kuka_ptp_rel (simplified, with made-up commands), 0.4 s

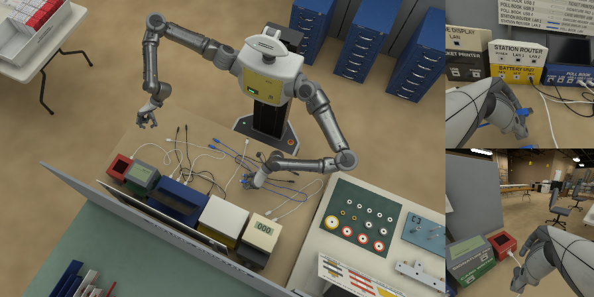R joints 115 105 -122 121 -126 54 -56, 557 -463 223, 46 26 -85, 50 -87 0, 13, tips 16 30 122, 18 72 123, 7 47 80, -11 43 71. L joints 50 62 -65 123 -154 50 -64, 551 105 46, 14 -63 -77, -97 -23 1, 2, tips 17 -37 121, 19 -62 123, 7 -47 73, -11 -44 65. Torso joints 685. Base. Camera 1134 374 1838, -36 -24 -90, -45 89 -5

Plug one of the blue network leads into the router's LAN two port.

R: PTP_REL {A1 0.08, A2 0.04, A3 0.05, A4 -0.03, A5 0.14, A6 0.06, A7 -0.16}
R: GRIP(13.6)
L: PTP_REL {A1 3.17, A2 -13.42, A3 5.59, A4 4.11, A5 -5.21, A6 37.87, A7 15.74}
L: GRIP(0.0)
L: SET_thumb({thumb_x 2.0, thumb_y -14.2, thumb_z -9.9})
L: SET_index({index_x 3.6, index_y 13.1, index_z -12.7})
L: SET_middle({middle_x 0.0, middle_y -1.0, middle_z -3.9})
L: SET_ring({ring_x 0.0, ring_y -0.8, ring_z -2.9})
SET_torso({t1 -0.8})
